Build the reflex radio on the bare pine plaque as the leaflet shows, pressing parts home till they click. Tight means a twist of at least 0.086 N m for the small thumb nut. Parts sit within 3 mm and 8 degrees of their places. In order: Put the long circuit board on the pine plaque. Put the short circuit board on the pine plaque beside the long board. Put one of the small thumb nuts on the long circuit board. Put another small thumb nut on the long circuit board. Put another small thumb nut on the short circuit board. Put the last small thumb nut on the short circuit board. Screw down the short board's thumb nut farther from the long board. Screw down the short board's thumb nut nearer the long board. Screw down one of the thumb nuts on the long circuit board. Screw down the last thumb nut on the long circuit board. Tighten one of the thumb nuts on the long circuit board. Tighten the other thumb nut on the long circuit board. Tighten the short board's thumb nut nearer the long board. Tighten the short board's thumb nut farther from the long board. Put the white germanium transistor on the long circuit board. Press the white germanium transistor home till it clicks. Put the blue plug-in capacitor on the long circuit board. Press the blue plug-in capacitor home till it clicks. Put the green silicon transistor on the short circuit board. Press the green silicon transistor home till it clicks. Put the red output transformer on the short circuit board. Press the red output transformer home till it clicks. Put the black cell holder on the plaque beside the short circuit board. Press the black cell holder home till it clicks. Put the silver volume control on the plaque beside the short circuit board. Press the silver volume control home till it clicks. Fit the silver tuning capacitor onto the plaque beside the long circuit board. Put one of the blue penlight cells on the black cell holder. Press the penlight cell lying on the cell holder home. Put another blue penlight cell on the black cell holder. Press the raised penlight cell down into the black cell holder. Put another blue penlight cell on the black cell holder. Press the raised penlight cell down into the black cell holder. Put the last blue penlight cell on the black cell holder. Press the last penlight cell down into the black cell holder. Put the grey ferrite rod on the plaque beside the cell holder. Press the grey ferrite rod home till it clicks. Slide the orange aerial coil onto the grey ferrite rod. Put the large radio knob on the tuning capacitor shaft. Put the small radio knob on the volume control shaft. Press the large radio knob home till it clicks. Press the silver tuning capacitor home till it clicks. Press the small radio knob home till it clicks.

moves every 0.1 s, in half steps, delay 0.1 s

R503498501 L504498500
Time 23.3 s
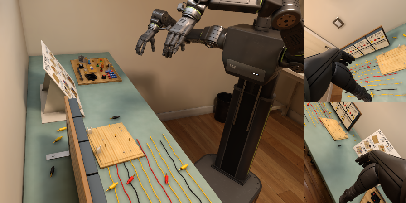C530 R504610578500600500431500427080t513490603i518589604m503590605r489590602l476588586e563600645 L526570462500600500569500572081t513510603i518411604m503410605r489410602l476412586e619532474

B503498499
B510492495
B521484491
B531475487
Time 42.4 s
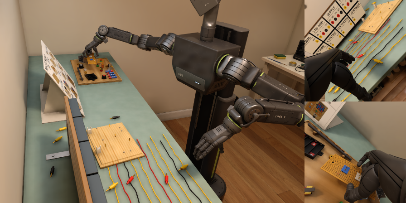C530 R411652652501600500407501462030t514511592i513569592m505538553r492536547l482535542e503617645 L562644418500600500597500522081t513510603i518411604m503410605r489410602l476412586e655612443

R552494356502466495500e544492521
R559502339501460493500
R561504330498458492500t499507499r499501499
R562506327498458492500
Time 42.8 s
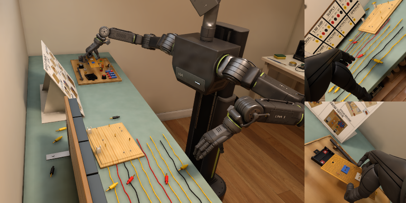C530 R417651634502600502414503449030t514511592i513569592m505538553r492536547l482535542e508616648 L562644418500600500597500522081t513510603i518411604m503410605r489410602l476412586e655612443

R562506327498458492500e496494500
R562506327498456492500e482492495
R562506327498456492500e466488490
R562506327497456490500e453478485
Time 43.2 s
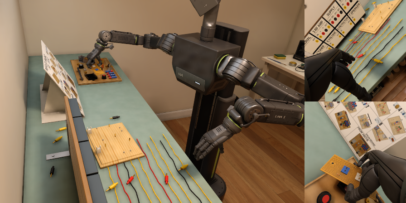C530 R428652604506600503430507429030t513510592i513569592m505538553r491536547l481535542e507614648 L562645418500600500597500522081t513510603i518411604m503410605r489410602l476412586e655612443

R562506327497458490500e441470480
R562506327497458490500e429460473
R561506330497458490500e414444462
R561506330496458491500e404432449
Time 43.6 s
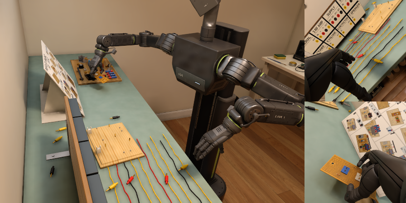C530 R437653577510599505449510415030t513510592i513569592m505538553r491536547l481535542e497608644 L562645418500600500597500522081t513510603i518411604m503410605r489410602l476412586e655612443

R563506329496458491500
R562506327496458491500
R564506326496458491500
R562506327495458489500
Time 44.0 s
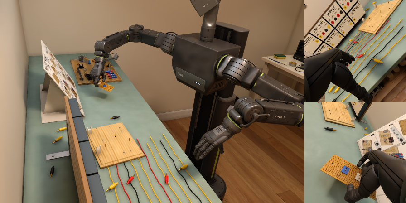C530 R445654554513599507467511406030t513510592i513569592m505538553r491536547l481535542e485600636 L562645418500600500597500522081t513510603i518411604m503410605r489410602l476412586e655612443

R564506326495458489500
R562506327493460490500
R562506327493460490500
R562506327493460490500
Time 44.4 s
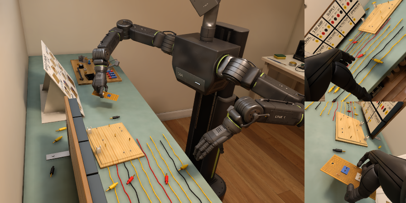C530 R456655524517598509492510401030t513510592i513569592m505538553r491536547l481535542e465590610 L562645418500600500597500522081t513510603i518411604m503410605r489410602l476412586e655612443

R562506327493460490500e450498326
R564506326493460490500e464514324
R564506326491460491500e480526318
R564506326490458489500e497536321
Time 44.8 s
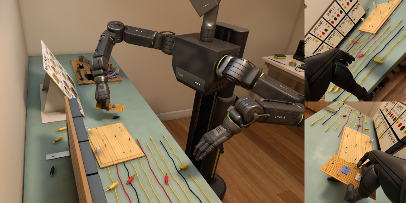C530 R464656500520597510512508401030t513510592i513569592m505538553r491536547l481535542e459590589 L562645418500600500597500522081t513510603i518411604m503410605r489410602l476412586e655612443

R562506327490460489500
R561506330490460489500
R558508338490462489500
R552520365491468491500
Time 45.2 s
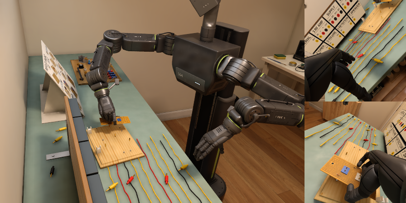C530 R473657474523597512534503406030t513510592i513569592m505538553r491536547l481535542e460596561 L562645418500600500597500522081t513510603i518411604m503410605r489410602l476412586e655613444

R540530400492476493500
R526526440e540532427
R513516471
hold
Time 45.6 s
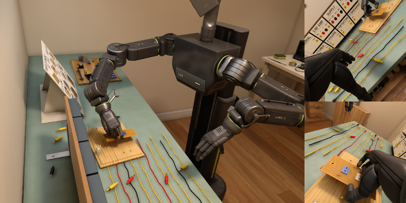C530 R480661455526596512548499412030t513510592i513569592m505538553r491536547l481535542e468605541 L562645418500600500597500522081t513510603i518411604m503410605r489410602l476412586e655613444

Rt501508498
hold
hold
hold
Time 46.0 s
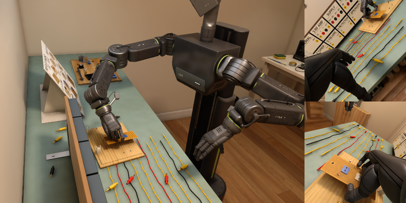C530 R481662454526596512548498412030t514510592i513569592m505538553r491536547l481535542e469605539 L562645418500600500597500522081t513510603i518411604m503410605r489410602l476412586e655613444

hold
R500498504
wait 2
R500498504
hold
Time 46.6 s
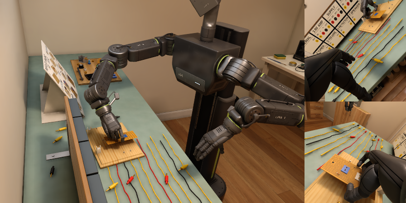C530 R481662454526596512548498412030t514511592i513569592m505538553r491536547l481535542e469605539 L562645418500600500597500522081t513510603i518411604m503410605r489410602l476412586e655612444

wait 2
R490502503502502499500
R480506505502504499500
R479510503
R488512504
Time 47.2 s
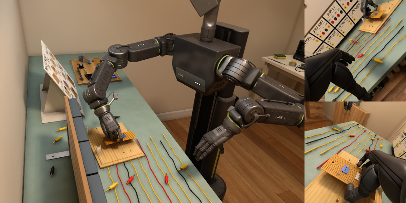C530 R479662454526596512547498412030t514511592i513569592m505538553r491536547l481535542e469606539 L562645418500600500597500522081t513510603i518411604m503410605r489410602l476412586e655612444

hold
R499504503
hold
hold
hold
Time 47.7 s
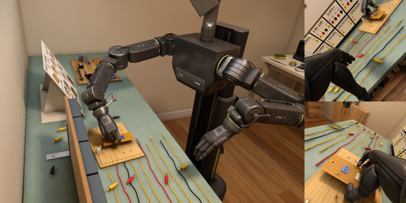C530 R478664454526596512547498412030t514511592i513569592m505538553r491536547l481535542e470607539 L562645418500600500597500522081t513510603i518411604m503410605r489410602l476412586e655613444

R501500502
R501504502
R501506502
R501510502
R501510502
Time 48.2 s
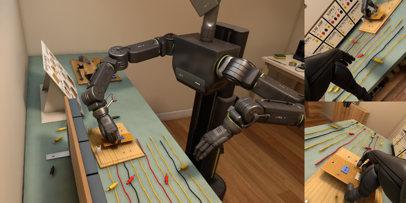C530 R478665454526596512547498412030t514511592i513569592m505538553r491536547l481535542e470608538 L562645418500600500597500522081t513510603i518411604m503410605r489410602l476412586e655613444

R501510502
R500508504
R500504504
hold
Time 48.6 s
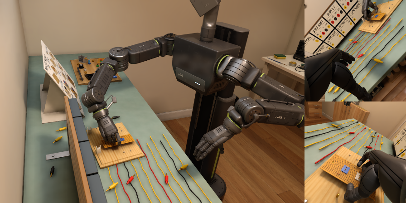C530 R478666454526596512547498412030t514511592i513569592m505538553r491536547l481535542e470608538 L562645418500600500597500522081t513510603i518411604m503410605r489410602l476412586e655612444

hold
R501502502
R501504502
R501508502
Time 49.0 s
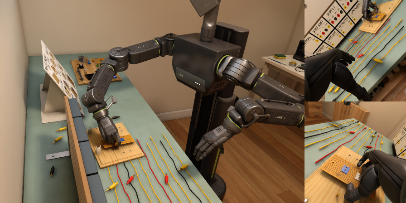C530 R478667454526596512547498412030t514511592i513569592m505538553r491536547l481535542e470609538 L562645418500600500597500522081t513510603i518411604m503410605r489410602l476412586e655613444

R501508502
R502510504
R502508504
R500506504
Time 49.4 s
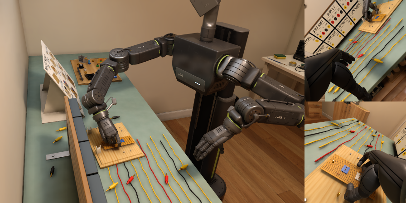C530 R478668454526596512547498412030t514511592i513569592m505538553r491536547l481535542e470610538 L562645418500600500597500522081t513510603i518411604m503410605r489410602l476412586e655613444

Rt499507498
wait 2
R501502502t499503499i500496499
Rt500499500i500499500
Ri500501501
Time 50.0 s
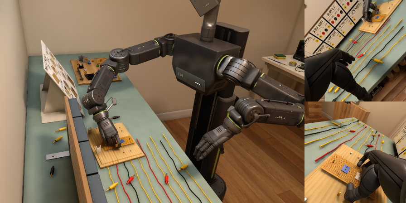C530 R478669454526596512547498412030t514511591i513570592m505538553r491536547l481535542e471610538 L562645418500600500597500522081t513510603i518411604m503410605r489410602l476412586e655612444

Rt500498501i500502503
Rt500497501i500503504
Rt501496502i500503504
Rt501495504i500504505
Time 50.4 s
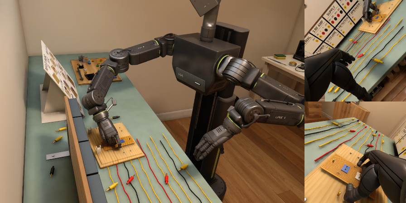C530 R478669454526596512547498412033t514509592i513572594m505538553r491536547l481535542e471610538 L562645418500600500597500522081t513510603i518411604m503410605r489410602l476412586e655612444

Rt499496503i500502503
Rt499498502i500503502
hold
R501486502i500504501
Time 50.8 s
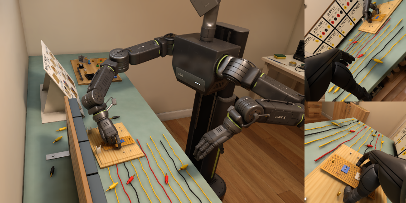C530 R478668454526596512546498411038t514504595i513573598m505538553r491536547l481535542e471610538 L562645418500600500597500522081t513510603i518411604m503410605r489410602l476412586e655612444

R502456504
R501428502t499500501m500500501r500500501l500500501e490452503
R502410504i500498498m500499505r500499504l500499503e488444504
R502422504r500499503l501497504e493452504
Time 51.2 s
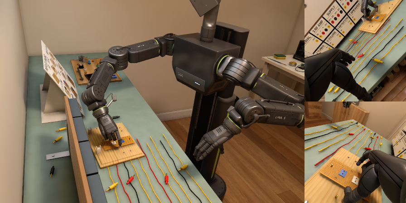C530 R478662454526596512547498411040t514504596i513577599m505538553r491536547l481535543e470607539 L562645418500600500597500522081t513510603i518411604m503410605r489410602l476412586e655612444

R502448504m500500505r500498505l500499503e496472502
Rm500500505r500499502l501498503e499490498
Rr501498503
Rm500500503r500499503l501499502
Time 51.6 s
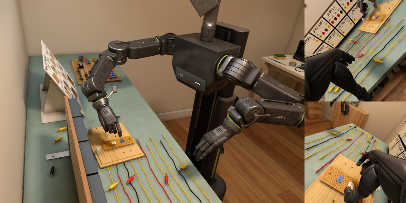C530 R478654454526596512547498412038t513505596i513574597m505537560r491534552l482533547e468601540 L562645418500600500597500522081t513510603i518411604m503410605r489410602l476412586e655612444

hold
Rm500500501l500500501
Rr500500501l500500501 B499497495
Rl500500501 B498490481
R498500505500500500500 B495482464
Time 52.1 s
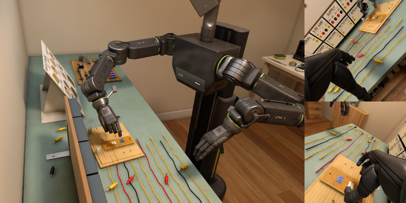C530 R477654454526596512546498411038t513505596i513574597m505537562r491533555l482532549e468601540 L561645418500600500598500522081t513510603i518411604m503410605r489410602l476412586e654613444

B494478455
B494479458
B497486472
hold
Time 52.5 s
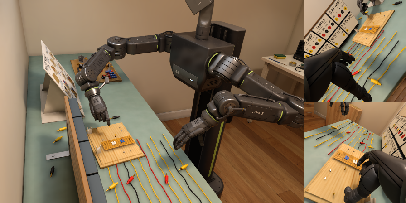C530 R463654476528596509536498407038t513505596i513574597m505537562r492533555l482532549e465601561 L543644430500600499599500511081t513510603i518411604m503410605r489410602l476412586e639613444

hold
hold
hold
hold
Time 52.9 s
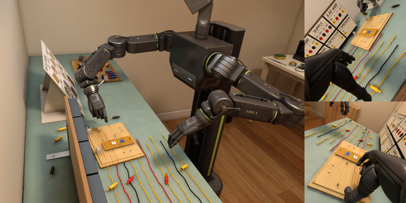C530 R462654478528596509534499406038t513505596i513574597m505537562r492533555l482532549e465601564 L541645430500600500600500509081t513510603i518411604m503410605r489410602l476412586e637613444

hold
hold
R503498501
hold
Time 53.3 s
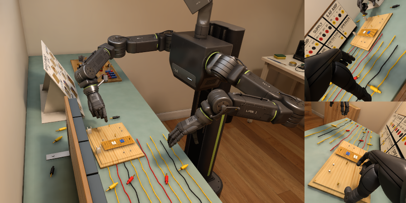C530 R462654478528596508534498406038t513505596i513574597m505537562r492533555l482532549e465601564 L541645431500600500600500509081t513510603i518411604m503410605r489410602l476412586e637613444

hold
hold
R497476526501506502500t500503496i500496496
R492458551502512504500t500503500i500496500
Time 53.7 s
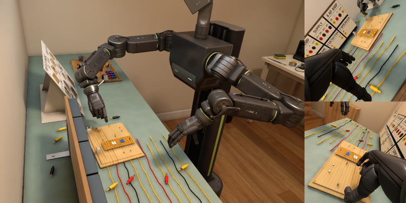C530 R462654478528596509534499406038t513505596i513574597m505537562r492533555l482532549e464601565 L541645431500600500600500509081t513510603i518411604m503410605r489410602l476412586e637613444

R483458597505522506500t500501498i500499498
R477474634508530507500t500500501i500499500e471448646
R472490661508538507500t500504500i500496499m500500499r500501499e480452668
R471500672508540507500t500500499i500501500m499500500r500500501e496456678
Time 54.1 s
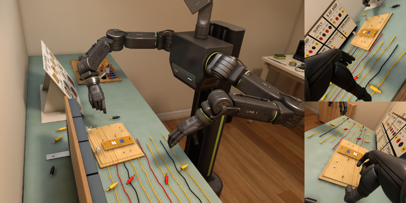C530 R460649490525596508525502403034t513507595i513571595m505537562r492533555l482532549e461595579 L541645431500600500600500509081t513510603i518411604m503410605r489410602l476412586e637613444

R471504677508542507500t500502500i500498500m500500499r500501500e511460673
R472506679509542509500t500504499i500496499m500500498r500500498l501501498
R472506679509542509500t500499500i500501500m500500501r500500501l500500501
R472506679508542507500t500501500i500500499m500500501r500500501l500501500
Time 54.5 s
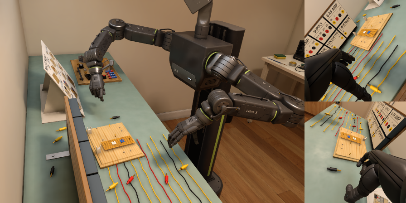C530 R454649520522597506499507400029t513510594i513567594m505537561r492534554l482533549e462587613 L541645431500600500600500509081t513510603i518411604m503410605r489410602l476412586e637613444

R472506679508542507500t500503499i500498499m500500499r500500499l500500499e568504656
R472506679508542507500t500506499i501494498m500500497e580514650
R471506677508542507500l501500498e589528641
R471506677508544507500t500496499i500504500m500500502r500500502l500500502
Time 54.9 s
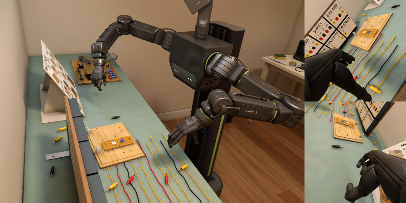C530 R449650544519598505479509403026t513512594i513566593m505537560r492534554l482533548e470588632 L541645431500600500600500509081t513510603i518411604m503410605r489410602l476412586e636613444

R471508677508544507500t500494499i499507500r500500502l500500501
R469508678506544508500i499506500
R469508678506544508500l500500501
R470508680506544508500t500499499e616566572
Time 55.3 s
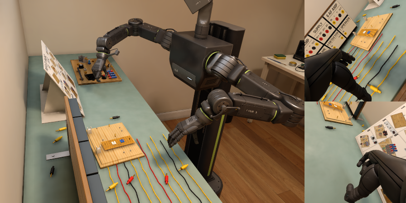C530 R444651571516599503457510410032t513509593i513570593m505537562r492534555l482533549e487596652 L541645431500600500600500509081t513510603i518411604m503410605r489410602l476412586e636612444

R470508680508544507500e611564559
R470508680506542508500e604562545
R472508679506544508500
R470508680506544508500
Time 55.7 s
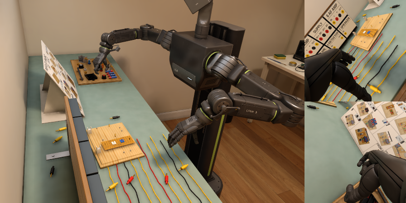C530 R439652598512599502436510423033t513508592i513570593m505537562r492534555l482533550e504606663 L541645431500600500600500509081t513510603i518411604m503410605r489410602l476412586e636612444

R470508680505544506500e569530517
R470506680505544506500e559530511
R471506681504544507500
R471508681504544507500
